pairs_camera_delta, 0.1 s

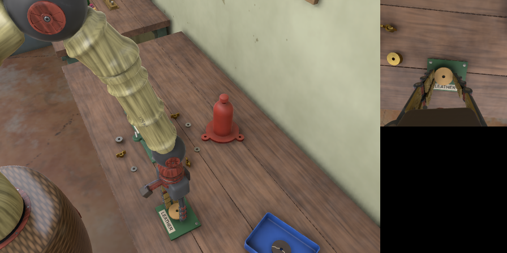R -41 247 962, 4 69 72, 58 58 -58, 50. Camera 902, -3 -69 -72

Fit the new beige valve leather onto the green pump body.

position x=+0 y=-12 z=-8 grip=-5
